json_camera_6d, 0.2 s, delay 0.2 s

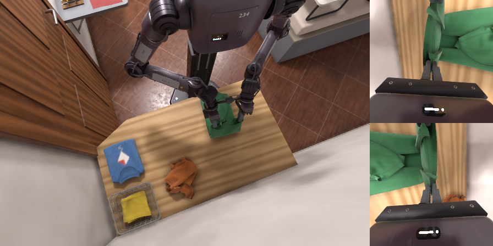R 159 8 1057, 23 67 71, 19 68 -71, 5. L 298 -23 1068, -4 72 69, -19 -68 71, 4. Base. Camera 1159, 1 -26 -96
{"right": {"position": [0.159, 0.008, 1.057], "rotation": [0.954, -0.297, -0.034, 0.187, 0.682, -0.707], "gripper": 0.005}, "left": {"position": [0.298, -0.023, 1.068], "rotation": [-0.980, 0.108, -0.165, -0.194, -0.681, 0.706], "gripper": 0.004}, "base": [0.000, 0.000, 0.000]}

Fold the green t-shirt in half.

{"right": {"position": [0.149, -0.038, 1.073], "rotation": [0.955, -0.296, -0.035, 0.189, 0.692, -0.697], "gripper": 0.004}, "left": {"position": [0.287, -0.068, 1.084], "rotation": [-0.980, 0.109, -0.163, -0.193, -0.689, 0.699], "gripper": 0.002}, "base": [0.000, 0.000, 0.000]}
